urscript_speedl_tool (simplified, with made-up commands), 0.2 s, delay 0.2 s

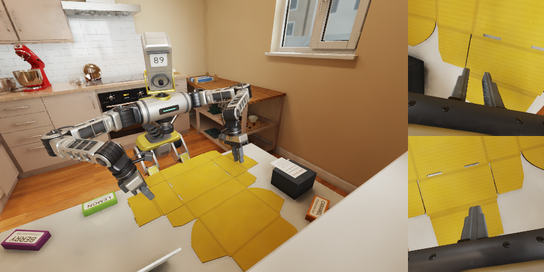R -204 471 477, 40 91 11, 53 -13 -84, 0. L 141 476 692, 17 96 -22, -53 28 80, 25. Base. Camera 1309, -2 45 89, 100 3 0

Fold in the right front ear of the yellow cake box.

right: speedl(in_tool([-0.001, -0.252, -0.048, 0.23, 1.31, 0.12]), a=5)
right: rq_move(255)
left: speedl(in_tool([0.121, 0.203, -0.057, 0.21, 0.02, -0.01]), a=5)
left: rq_move(170)
set_base([0.000, 0.000, 0.00])
